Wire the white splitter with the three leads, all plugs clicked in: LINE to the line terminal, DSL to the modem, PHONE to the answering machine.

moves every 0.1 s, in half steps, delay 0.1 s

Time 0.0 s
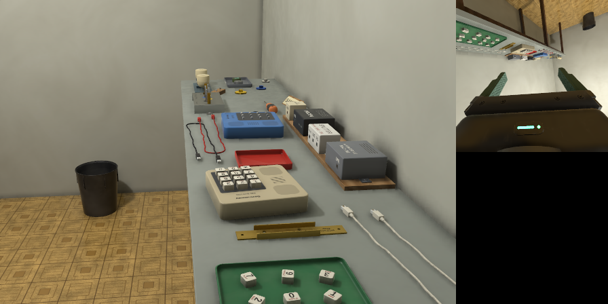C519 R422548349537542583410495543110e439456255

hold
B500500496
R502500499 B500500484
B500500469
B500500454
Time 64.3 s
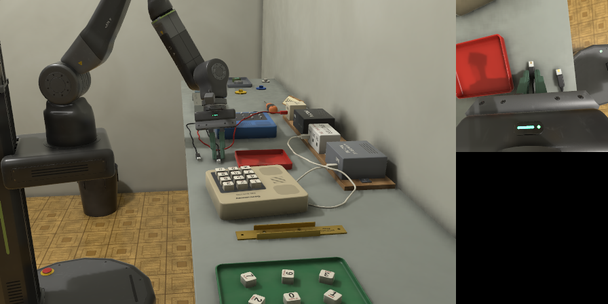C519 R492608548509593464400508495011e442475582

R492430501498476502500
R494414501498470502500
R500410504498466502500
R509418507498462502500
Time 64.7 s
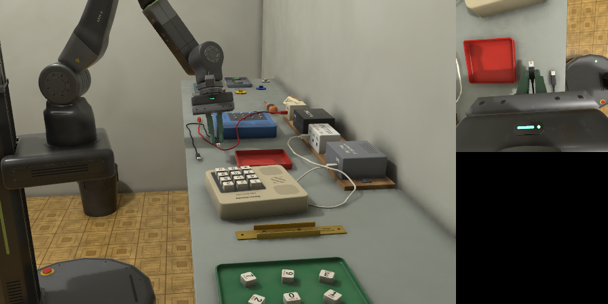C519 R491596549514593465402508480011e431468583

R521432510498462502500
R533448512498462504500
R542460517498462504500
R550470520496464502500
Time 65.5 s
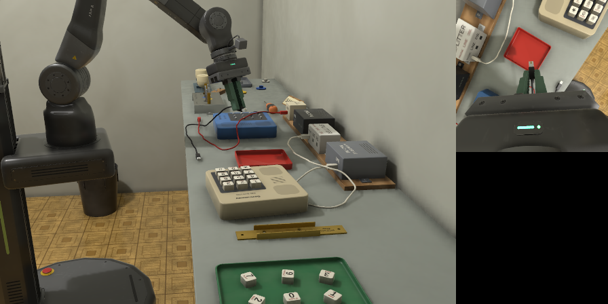C519 R510576556529592475430503428011e424464584

R570496526498462502500
R570498526498462502500
R568500526498462502500
R566504525498462500500
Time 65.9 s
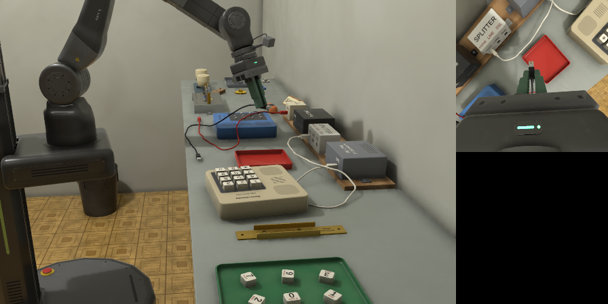C519 R525576561533593483453500412011e433469585

R560510525498462500500
R554520524498462502500
R550528524498462502500
R542540521498462502500
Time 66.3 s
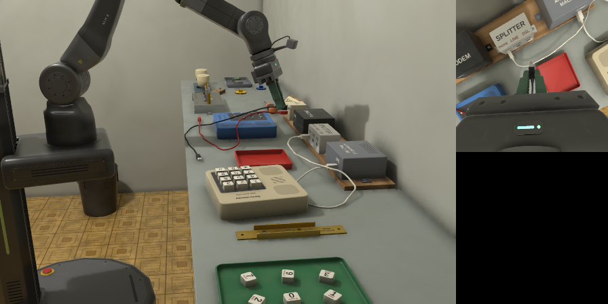C519 R538579566536593491480498402011e442475585

R534548518498464500500
R526552517498468500500
R519548514498472502500
R511536509498480502500
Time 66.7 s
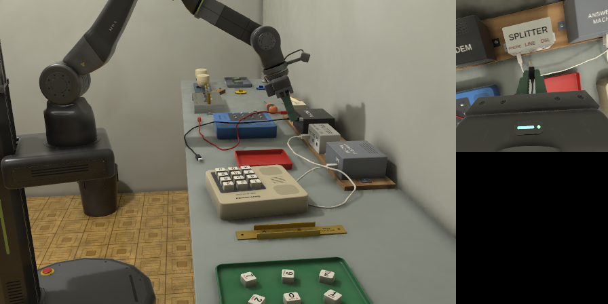C519 R546590570536593499505497400011e451482585

R504522504500488500500
R500510502
hold
hold
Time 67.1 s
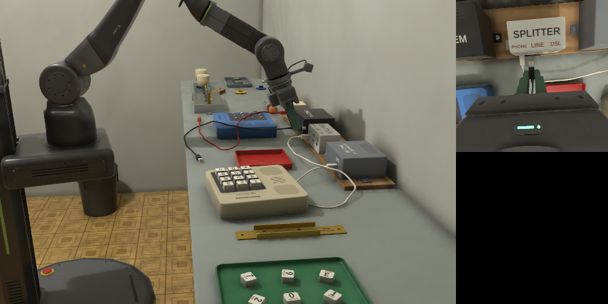C519 R547595571536593501513496401011e453484585

hold
R499498492
R502502482
R507506469
R513510457
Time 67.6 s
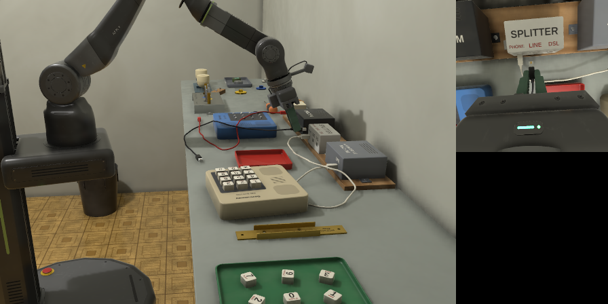C519 R548595568536593501513496401011e455485583

R513514455502498500500
R513518459
R509522473
R505524489
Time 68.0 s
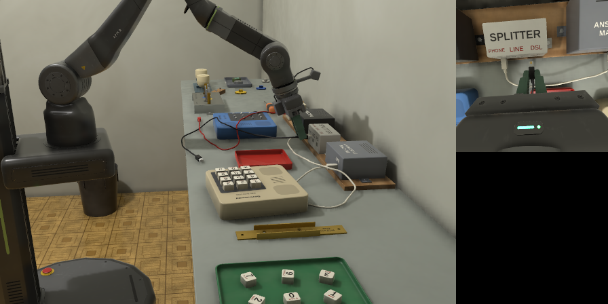C519 R551599559536593503514497401011e459489578

R506516499
R510506501
R510500503
R508498503
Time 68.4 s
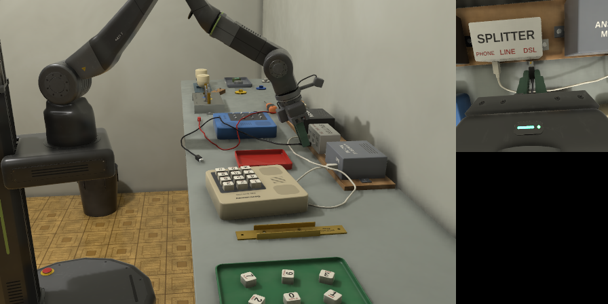C519 R553602558536593502514497401011e461492578

R506496503
R506498503
hold
R502496502
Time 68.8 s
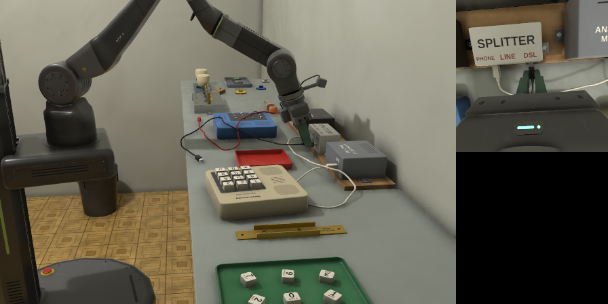C519 R554602559535594502514497401011e462493578

hold
hold
R506498503
R510498503
R514498504
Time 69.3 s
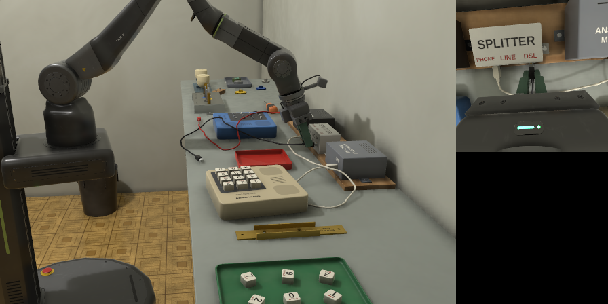C519 R555602559535594502514497401011e462493578

R516498504
R520498504
R522498504
R522498504
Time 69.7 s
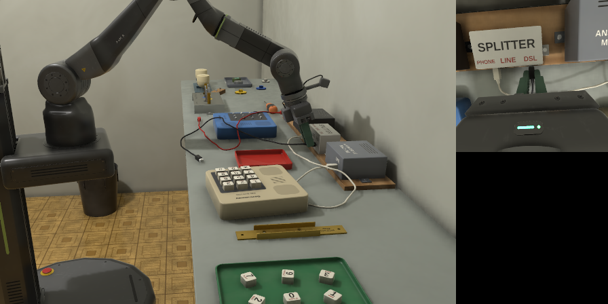C519 R556602559534594502514498401011e463495578

hold
hold
R510496503
R504496502
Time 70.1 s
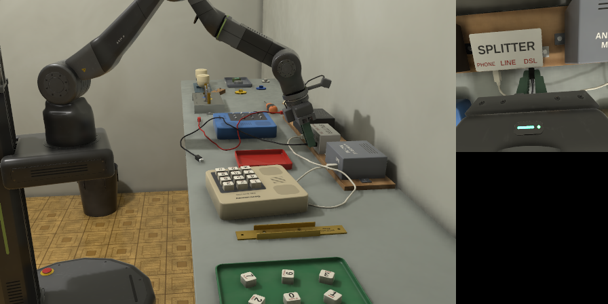C519 R556602559534594502513498401011e463495578

R498496502
R494496501
hold
R494496501
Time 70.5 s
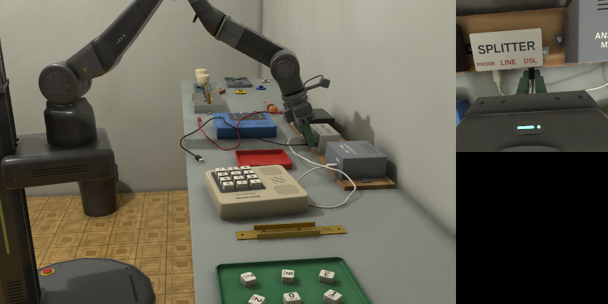C519 R556603559536593502514497401011e462494578

hold
hold
R494496501500500500511
hold
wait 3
